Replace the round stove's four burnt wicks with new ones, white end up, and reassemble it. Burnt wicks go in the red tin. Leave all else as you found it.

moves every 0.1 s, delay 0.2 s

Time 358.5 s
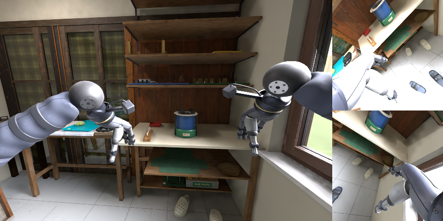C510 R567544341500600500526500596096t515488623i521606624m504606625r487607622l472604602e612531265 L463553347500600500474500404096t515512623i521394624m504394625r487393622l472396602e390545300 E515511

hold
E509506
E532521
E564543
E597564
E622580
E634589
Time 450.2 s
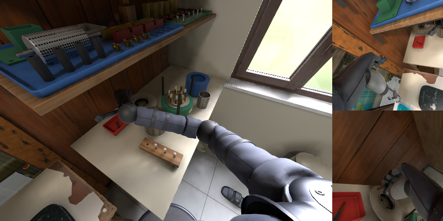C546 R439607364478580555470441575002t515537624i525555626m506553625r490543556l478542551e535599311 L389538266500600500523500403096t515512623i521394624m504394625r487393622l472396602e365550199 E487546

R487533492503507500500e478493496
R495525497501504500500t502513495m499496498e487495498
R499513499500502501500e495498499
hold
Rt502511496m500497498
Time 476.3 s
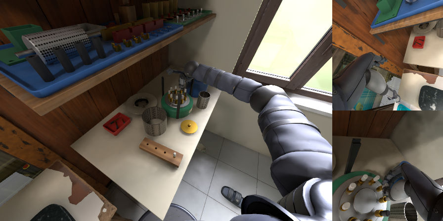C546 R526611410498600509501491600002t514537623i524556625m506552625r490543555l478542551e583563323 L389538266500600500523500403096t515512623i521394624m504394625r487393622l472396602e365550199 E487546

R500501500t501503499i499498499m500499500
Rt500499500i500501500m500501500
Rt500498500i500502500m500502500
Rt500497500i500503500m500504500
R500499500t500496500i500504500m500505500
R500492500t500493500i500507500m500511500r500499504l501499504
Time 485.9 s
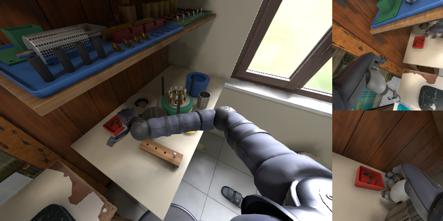C546 R452618344474590534444457571023t515528624i524566625m507565626r490540566l479539560e559584323 L389538266500600500523500403096t515512623i521394624m504394625r487393622l472396602e365550199 E487546

R550501478495483494500e558474489
R550502477495482494500
R549503476495482494500
R547504475496482493500
R544504474496482493500
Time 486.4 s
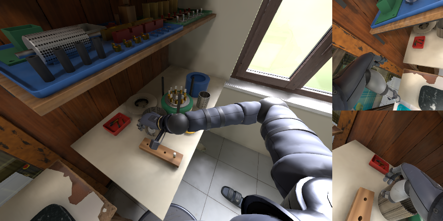C546 R479618331476596517420470552023t515528624i524566625m507565626r490540566l479539560e591570318 L389538266500600500523500403096t515512623i521394624m504394625r487393622l472396602e365550199 E487546

R540505474496483493500
R536507475497483493500
R531508476498482493500e516476487
R524509481498483493500e507479494 Le500501500
R515510488499485493500
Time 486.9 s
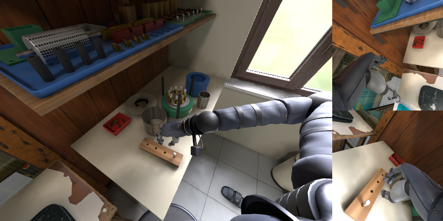C546 R503620316484599504404484523023t515528624i524566625m507565626r490540566l479539560e611556307 L389538266500600500523500403096t515512623i521394624m504394625r487393622l472396602e365550199 E487546

R508509494499490495500
hold
R501501500500499499500
R500500500
hold
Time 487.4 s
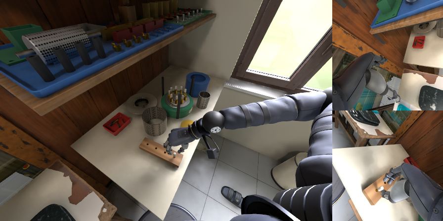C546 R511624309493600500400493502023t515528624i524566625m507565626r490540566l479539560e613550305 L389538266500600500523500403096t515512623i521394624m504394625r487393622l472396602e365550199 E487546

R500504500
R500511500
R501515500t500505500i499494500m500494500
R501516500
R501512500t500505500i500494500m500494500
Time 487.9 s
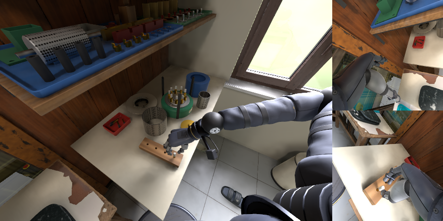C546 R511627309493600500400493501023t515528624i524566626m507565626r490540566l479539560e612551306 L389538266500600500523500403096t515512623i521394624m504394625r487393622l472396602e365550199 E487546

R500505500t500505500i500494500m500494500
Rt500505500i500494500m500494500
Rt500505500i500494500m500494500
Rt500502499i500498499m500498499
Rt500508497i499496498m499497497r500500499l500500499
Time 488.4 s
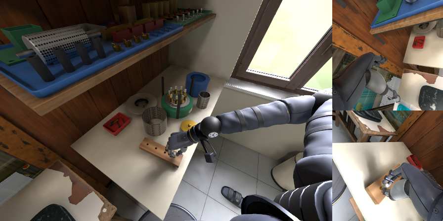C546 R511631309493600500400493501007t515535625i524557626m507556626r490540566l479539560e611553307 L389538266500600500523500403096t515512623i521394624m504394625r487393622l472396602e365550199 E487546

Rt501513495i498495497m499495496r500500497l501500497
Rt502516495i498493498m499494497
Rt502514495i498493497r500500497l501501497
R500496500i498492497r500500497l501501497
R500489500
